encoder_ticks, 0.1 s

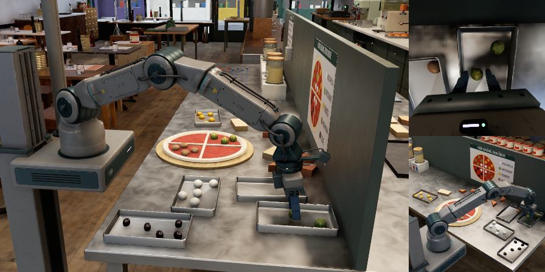R joints 26 62 10 57 -5 53 -23, 733 -241 24, 18 1 -98, 7 -100 0, 40. Torso joints 557. Base. Camera 607 -1195 564, -11 94 -34, 99 12 0
2339,2751,2161,2692,1987,2649,1787,40,557,0,0,2048

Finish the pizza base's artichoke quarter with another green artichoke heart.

2339,2750,2161,2695,1988,2647,1788,25,557,0,0,2048
